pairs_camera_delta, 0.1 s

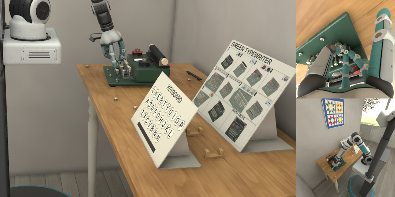R -142 -185 2070, 28 88 38, 92 -35 15, 11, tips 0 -14 147, 102 -33 139, 8 12 147, -7 10 146, -98 -32 141. Base. Camera 580, 7 -94 -33

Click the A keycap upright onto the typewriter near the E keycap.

position x=+0 y=+2 z=+0 rotation rx=+0.0 ry=-0.1 rz=+0.2 grip=+1 thumb thumb_x=+0 thumb_y=+0 thumb_z=+0 index index_x=+0 index_y=+0 index_z=+0 middle middle_x=+1 middle_y=+1 middle_z=+0 ring ring_x=-1 ring_y=+1 ring_z=+0 little little_x=-1 little_y=+0 little_z=-1 | base forward=+0 left=+0 turn_left=+0.0
